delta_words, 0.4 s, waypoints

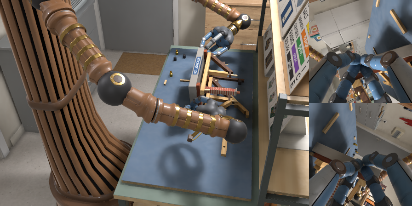R 109 879 1099, -40 32 86, 21 -88 43, 1, tips 0 -7 179, 19 0 180, 0 14 180, -21 0 179. L 203 882 1546, -77 28 -58, -8 85 52, 4, tips 0 12 178, 13 1 178, 2 -11 178, -12 -1 178. Base. Camera 1052, -3 61 79, 100 5 0

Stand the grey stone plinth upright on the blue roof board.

R right 2 down 3 away 32 ccw 1 tipleft 6 close 1t500500500i491500499m500493499r508500500 L left 2 near 10 tipaway 0 close 4t500498499i496500498m501503498r504498498 B500500500
